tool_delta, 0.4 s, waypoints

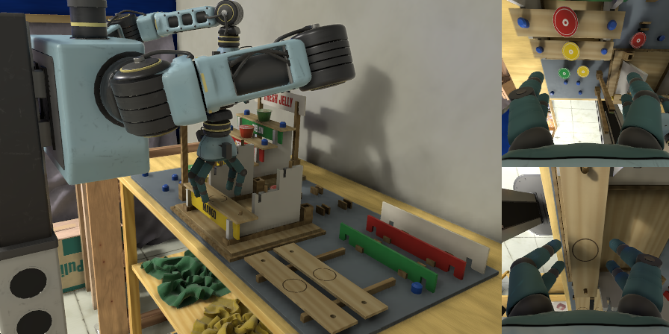R -66 376 956, 1 100 1, 84 -1 54, 66, tips 18 -41 131, 19 41 131, -19 41 131, -19 -41 131. L -59 208 1267, 0 100 0, 55 0 -84, 112, tips 19 66 131, 19 -66 131, -19 -66 131, -19 66 131. Base. Camera 477, 1 31 95, 100 -3 0

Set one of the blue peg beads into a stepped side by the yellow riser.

R499531484500501500476t500511500i500489500m500489500r500511500 L500500500 B500500500
